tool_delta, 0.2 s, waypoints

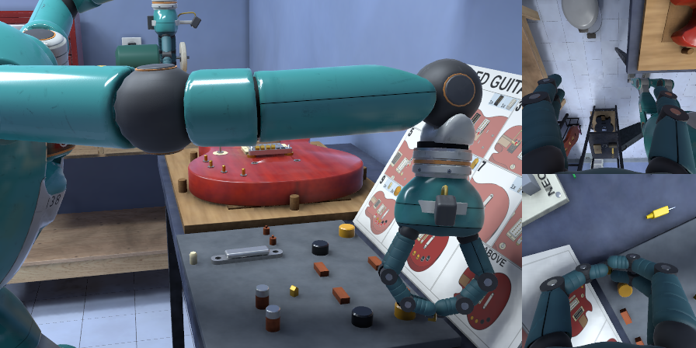R 180 327 564, -6 96 -28, -99 -1 17, 1, tips 0 -10 130, 12 7 130, -12 9 131. L -224 183 1459, 0 100 0, 13 0 -99, 126, tips 0 75 145, 12 -74 147, -12 -74 147. Base. Camera 1209, 0 29 96, 100 0 0

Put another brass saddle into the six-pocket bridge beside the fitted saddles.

R493505475500500500499t500502499i500500500m500498499 L500500500500499500500 B500500500
